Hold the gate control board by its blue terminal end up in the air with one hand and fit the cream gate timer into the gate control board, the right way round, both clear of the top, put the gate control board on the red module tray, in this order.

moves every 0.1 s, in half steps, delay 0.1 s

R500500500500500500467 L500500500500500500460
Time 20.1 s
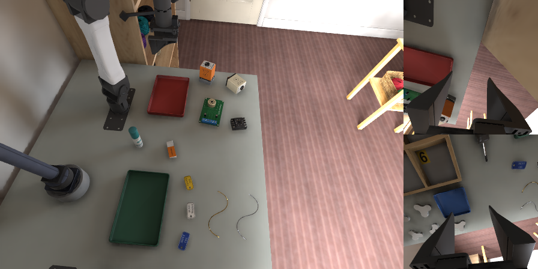C560 R507633217499600502508498600075 L461635427498600498506502600075

R502498509503498497500 L508500492501500498460
R506492524506496491500 L522502481502500494461
R506488547514494485500 L541502461502500492500
R505482572522494479500 L563504436
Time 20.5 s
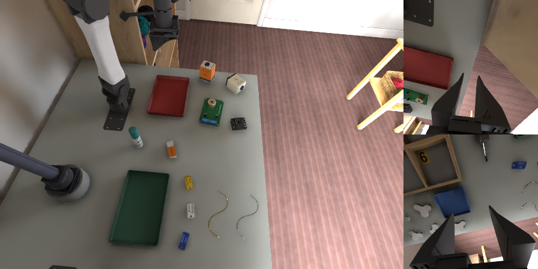C560 R507633217499600502507498600075 L462635427498600498506502600030

R502476600532494475500 L574500408500500494500
R497466619541500472500 L577496384497496497500
R490466628547510471500 L582494373494492500500
R481468632554520475500 L587494368493488502500
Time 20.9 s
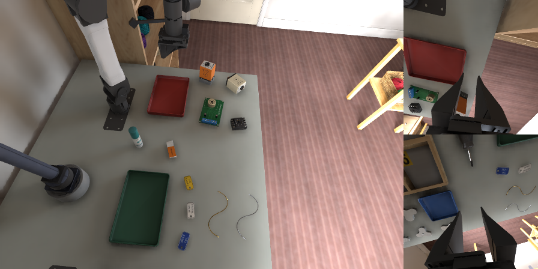C560 R506632228506599513503487599042 L472636415498600498512502599030

R473472630561532481500 L590492367493486504500
R472478627564542484500 L590488367493484504500
R473482621567548489500 L593490370
R478486618569550490500 L594494368495484505500
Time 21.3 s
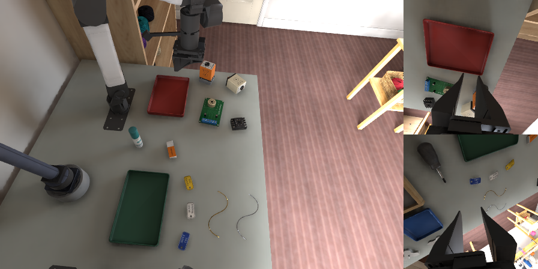C560 R500631242514594531512467594042 L484635398497600497514504599030

R492488614570544488500 L598502373499486502500
R505488611567536483500 L612512385505490497500
R518484610563522474500 L615524390507494496500
R526478611557506464500 L614536392508498494500
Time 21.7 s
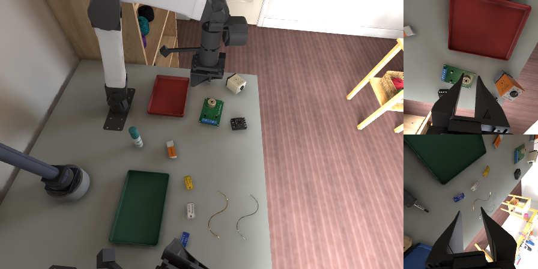C560 R493634257525581553531441575042 L502635378498600497514503599030

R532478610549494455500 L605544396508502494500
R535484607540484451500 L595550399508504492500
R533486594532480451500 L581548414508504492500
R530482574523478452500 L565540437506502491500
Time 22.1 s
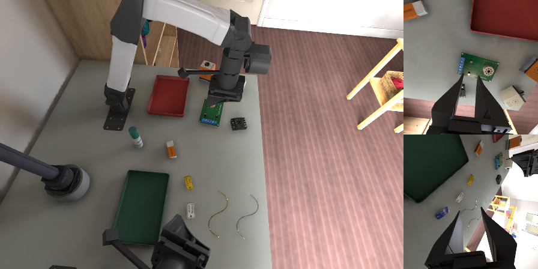C560 R495636271535566567520425563042 L515641362499600499519502598030

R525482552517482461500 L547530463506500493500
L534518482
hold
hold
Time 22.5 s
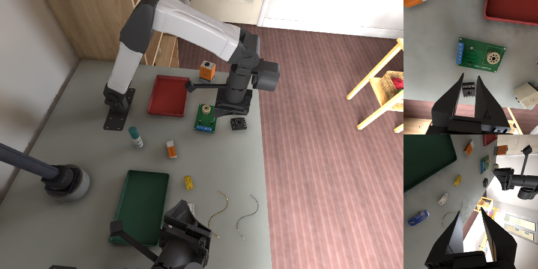C560 R499632277541554574502419558042 L520645355500600500520500598030

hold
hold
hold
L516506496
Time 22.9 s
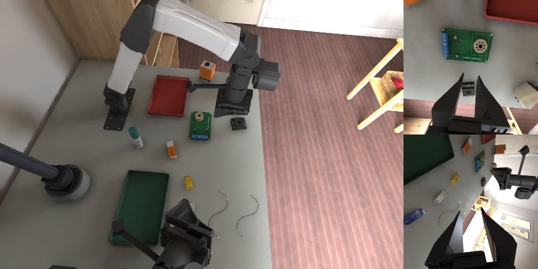C560 R500631278542552574500418558042 L520645355500600500520500598030

L505502483503496495500
L491498464504492493500
L476502436504486493500
L462506411503482490500
L462500411503478490500
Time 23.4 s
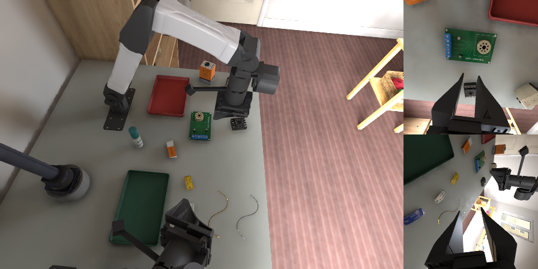C560 R500631278542552574500418558042 L519646352500600501518499598030

L474492427502478486500
L494488455
hold
hold
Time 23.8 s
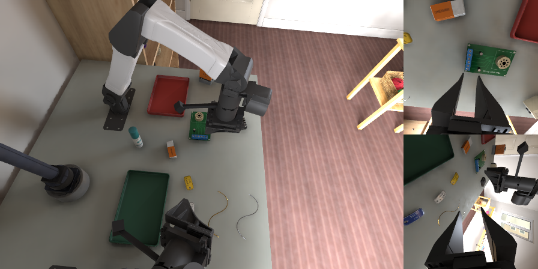C560 R500631278542552574500418558042 L512647340499600501513499599030

hold
hold
hold
L502512499499496498500
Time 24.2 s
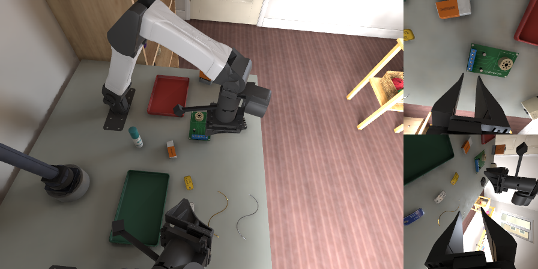C560 R500631278542552574500418558042 L513647339501600502509498600030

L499534496495496503500
L499550496495494503500
L502560494493494502500
L504566493
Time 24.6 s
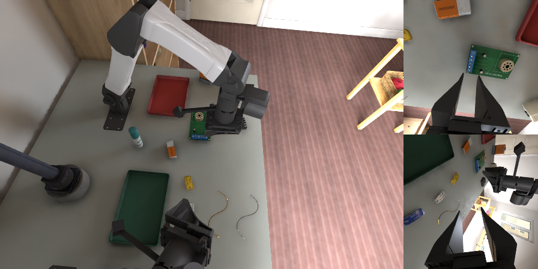C560 R500632278542552574500418558042 L512650340500600501509499600030

L506566493
L508558494
L508548494
L507536496
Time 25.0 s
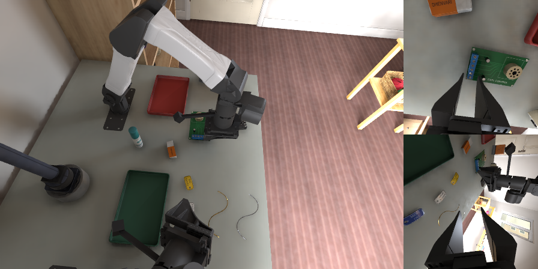C560 R500632278542552574500418558042 L512656339500600500508500600030

hold
hold
hold
hold
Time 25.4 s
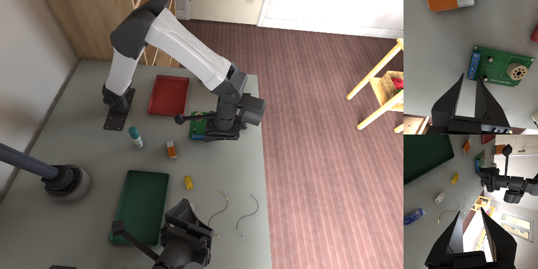C560 R500632278542552574500418558042 L513658339502600500508500600030

hold
L496522499498496506471
hold
hold
hold
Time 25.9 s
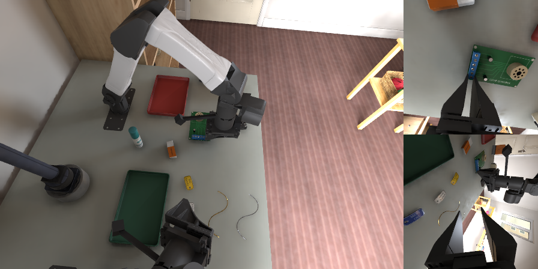C560 R500632278542552574500418558042 L513658339502600500508500600011

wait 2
R493510511502494501500 L498488499496494501500
R499504512502492499500 L501456498497494497500
R505496520505488495500 L497430497498490493500
R508486531508482492500 L491406494501486490500
R508476548516472488500 L489380489500480484500
R502470563523462485500 L481368485501476482500
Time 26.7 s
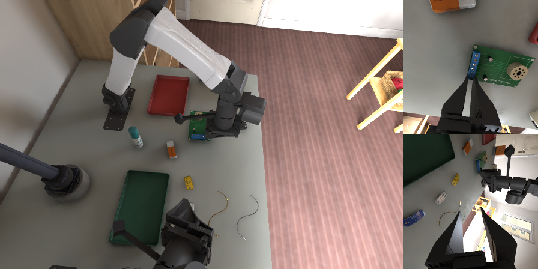C560 R500632278541552574500418558042 L513656339501600500507500600011

R484478576530460489500 L473374476496476484500
R463492583538460498500 L466390472494480492500
R453496591543464503500 L466414474492482498500
R451494597547468509500 L467434477491482502500
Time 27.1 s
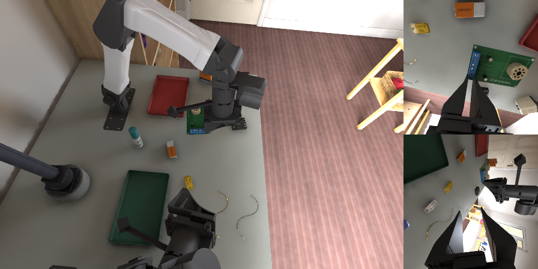C560 R499631286531544584490413549042 L511639335510599497498503600011

R463484606549470509500 L465452478489478503500
R479466615552470506500 L459462476487472503500
R488460615551472503500 L462460471484466498500
R488460605547472502500 L460462471483462495500
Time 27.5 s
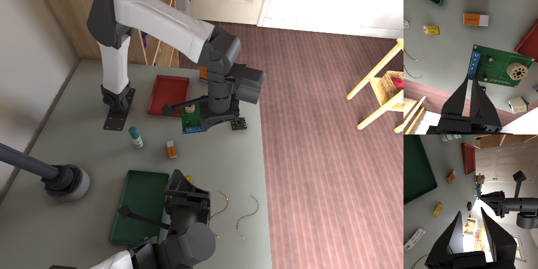C560 R494633300517529594490405531042 L509634333510599496489505599011

R493458587541476501500 L464470474484466498500
R493460564534480499500 L471476478486472498500
R493466540524484496500 L482482481488480497500
hold
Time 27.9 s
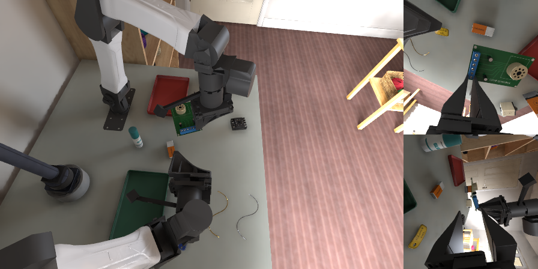C560 R493632313506513599491401514042 L504630331512599493475510596011

hold
hold
hold
hold
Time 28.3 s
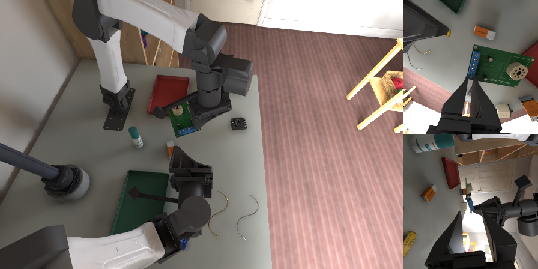C560 R492629315504508600489401508042 L503630331511599492470511595011

R504504518501498504500
R511512530498500508500 L495488488
R515518552
R517522569
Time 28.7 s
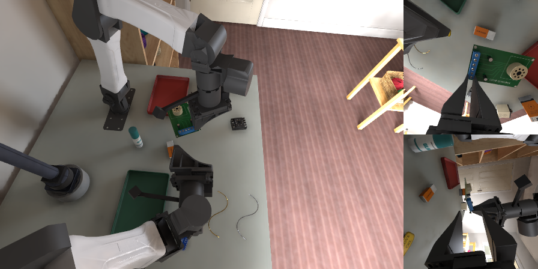C560 R493629316504507600490401508042 L503630331511599492469511595011

R517524581
R515526581496502507500
R515524576
R515522568
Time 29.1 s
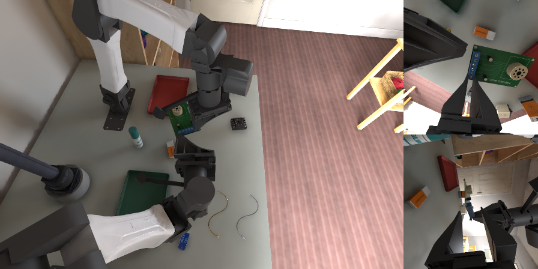C560 R494630326501507600489401507042 L503630331511599492469511595011

R513522559
R511522553
R509522544
R507520535
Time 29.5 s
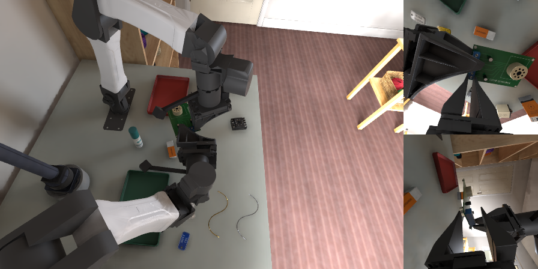C560 R495631334501507600489401507042 L503630331511599492469511595011

hold
hold
hold
hold
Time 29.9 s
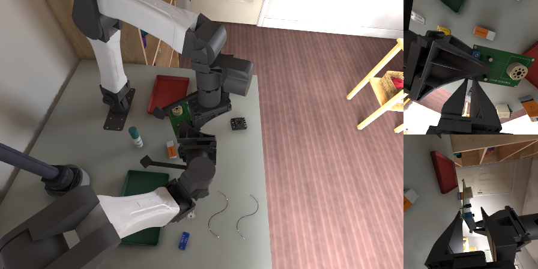C560 R495631336502507600489401507042 L503630331511599492469511595011

hold
R505518512496502507460
R505518512496502507460
R505518512496502507460
hold
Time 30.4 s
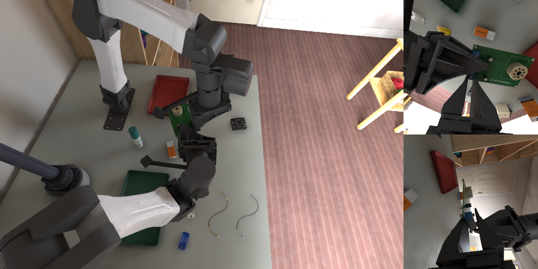C560 R495631337502507600489401507018 L503630331511599492469511595011

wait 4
L495488488493498496513
R506514510
hold
hold
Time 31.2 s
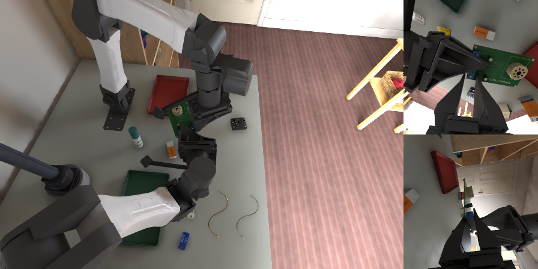C560 R495632337502508600490401508012 L503630331512599492469511595024

L497490497495500503500
L499490504500500508500
L508480515504494509500
L520470526508486508500
L535474547510468509500
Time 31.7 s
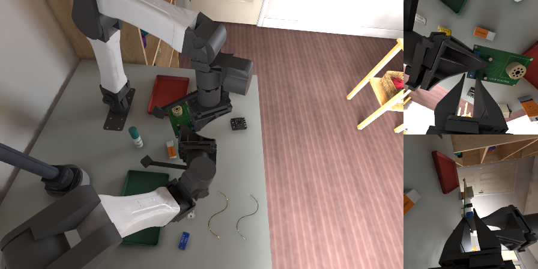C560 R495632337502508600491401508012 L504629331511599493468511594024

L545486572513448512500
L556504600517424515500
L565522619520406518500
L570532631520392518500
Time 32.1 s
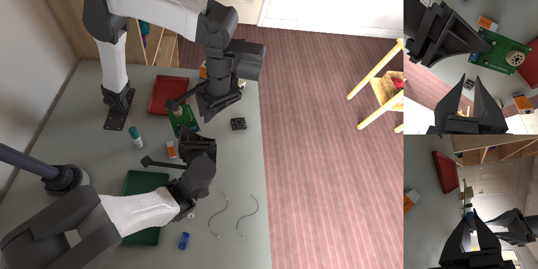C560 R495632337502508600491401508012 L511625338510599496453508588024

L571538637519384515500
L570538639518382511500
L568538640515380506500
L574538642514380502500
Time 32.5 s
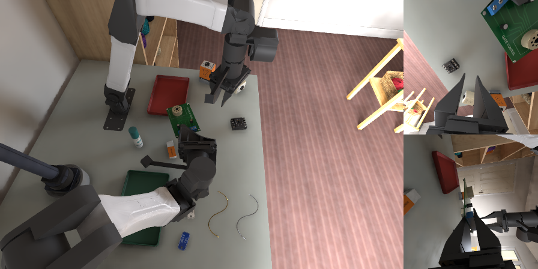C560 R495632337502508600491401508012 L522630357503600506416499554024

L575538643511378497500
L572540642511378497500
L564542639511378497500
L559542634513384497500
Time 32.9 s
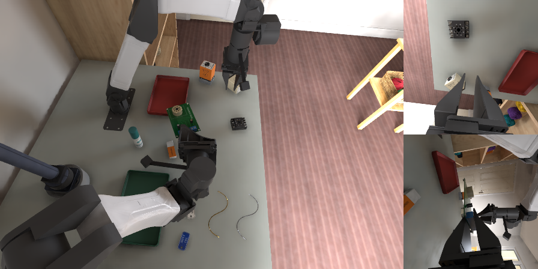C560 R495632337502508600491401508012 L532635377500599511400499502024

L552542624513394499500
L541536602512412501500
L527530578510432503500
L512522549507454504500
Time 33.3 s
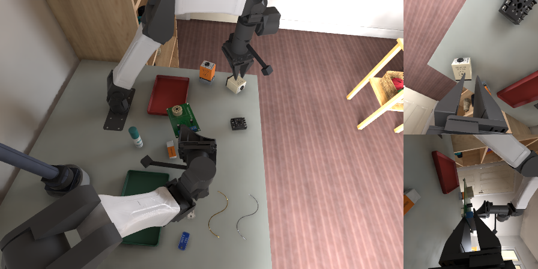C560 R495632337502508600491401508012 L541639395497599514411504455024

hold
hold
L494510513
L494510513
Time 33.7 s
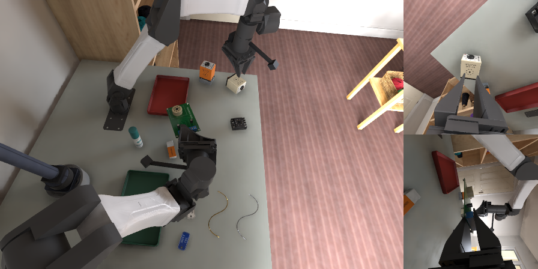C560 R495632337502508600491401508012 L543641399495599515420505440024

hold
L496512514503496505540
L499522512503498505540
L501534513503500505535
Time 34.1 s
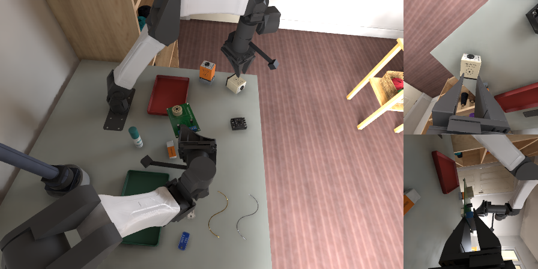C560 R495632337502508600491401508012 L543641399495599515421505439040

L502546509502502507500
L502558507502504509500
L503570505501506511500
L503576505503506511500
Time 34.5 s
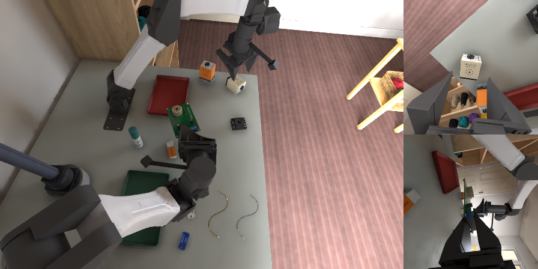C560 R495632337502508600491401508012 L544642399495599515420505440075

L499576510
L498570516504502507500
L501550521504502501500
L507532521505502495500
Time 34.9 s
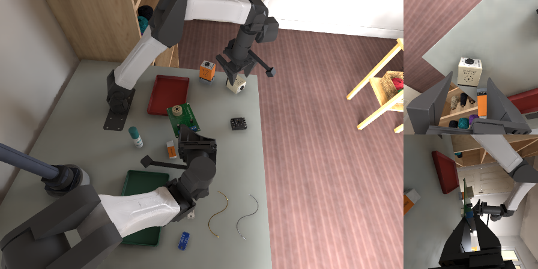C560 R495632337502508600491401508012 L543649399492599514420502440075

L507520521506502493500
hold
hold
L507496519
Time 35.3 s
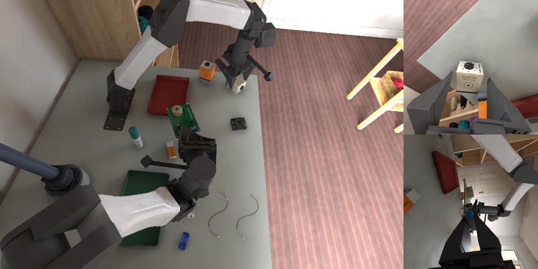C560 R495632337502508600491401508012 L543653400492599515419502441075

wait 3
L498516514504502501500
L497532512503502505500
L495540509502502507500
L494542507502504507500
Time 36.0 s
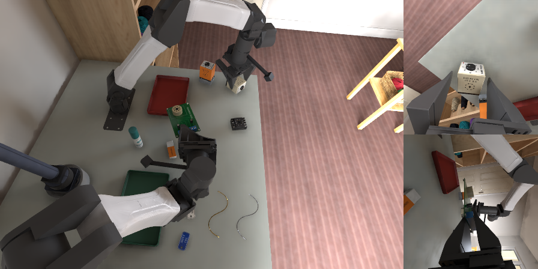C560 R495632337502508600491401508012 L544654400493599515419503441075

L495544505
L493542504502504509500
L495538505
hold
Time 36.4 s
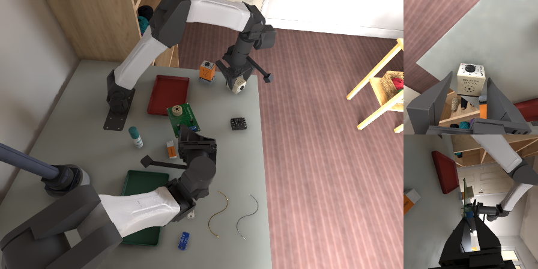C560 R495632337502508600491401508012 L544655400492599515419503441075

hold
hold
hold
L495520503506508508479
L494514500510516511500
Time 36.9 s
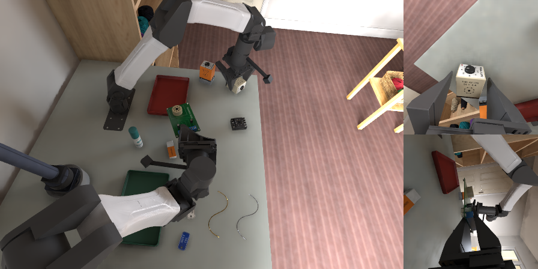C560 R495632337502508600491401508012 L544656400492599515419502441075

L492512500517528515500
L494510498522540516500
L499500496533552515500
L503492497540558513500
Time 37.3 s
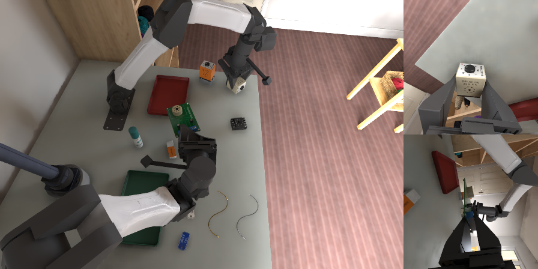C560 R495632337502508600491401508012 L543656400490598520415502447054

L502492499546560513500
L499494502552558514500
L486508505556546521500
L479512507564532525500
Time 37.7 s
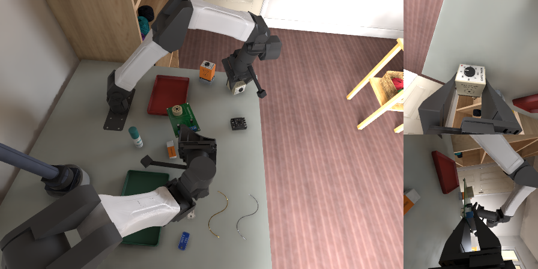C560 R495632337502508600491401508012 L543657398491592538404503470054

L491500510567516520500
L503490513567506512500
L504494516559498510500
L505496518548494507500
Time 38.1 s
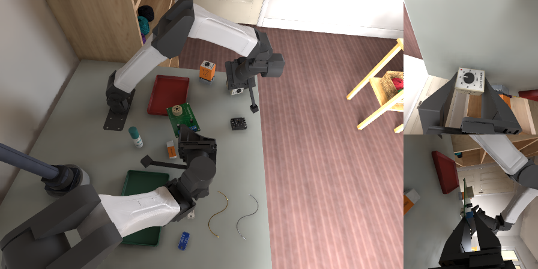C560 R495632337502508600491401508012 L542657396490578561401500484054

hold
hold
hold
L496500507512498503500
